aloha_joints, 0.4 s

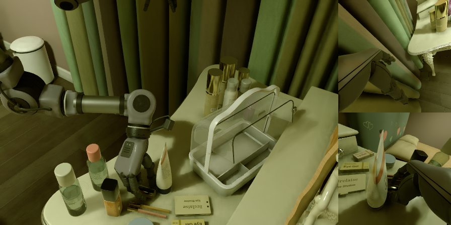R joints 12 -5 74 -47 -94 132, 458 -366 20, 28 -21 -94, -56 -83 2, 18, tips 15 24 124, 22 69 125, 5 44 74, -11 40 66, -27 38 59. L joints 7 34 121 29 -87 17, 487 386 215, 0 0 -100, -100 0 0, 96, tips 15 12 123, 26 -105 124, 5 -106 125, -16 -106 122, -40 -102 103. Torso joints 462. Base. Camera 512 -815 657, 1 77 -64, 100 -1 0
[0.117, 0.601, 2.119, 0.511, -1.511, 0.300, 1.00, 0.015, 0.012, 0.123, 0.026, -0.105, 0.124, 0.005, -0.106, 0.125, -0.016, -0.106, 0.122, -0.040, -0.102, 0.103, 0.205, -0.085, 1.299, -0.813, -1.648, 2.301, 0.18, 0.015, 0.024, 0.124, 0.022, 0.069, 0.125, 0.005, 0.044, 0.074, -0.011, 0.040, 0.066, -0.027, 0.038, 0.059, 0.462, 0.000, 0.000, 0.000]

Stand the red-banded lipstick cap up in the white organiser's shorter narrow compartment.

[0.117, 0.603, 2.119, 0.512, -1.511, 0.301, 1.00, 0.015, 0.012, 0.123, 0.026, -0.105, 0.124, 0.005, -0.106, 0.125, -0.016, -0.106, 0.122, -0.040, -0.102, 0.103, 0.204, -0.083, 1.279, -0.807, -1.632, 2.315, 0.16, 0.015, 0.026, 0.124, 0.022, 0.067, 0.125, 0.005, 0.044, 0.074, -0.011, 0.041, 0.066, -0.027, 0.038, 0.059, 0.462, 0.000, 0.000, 0.000]
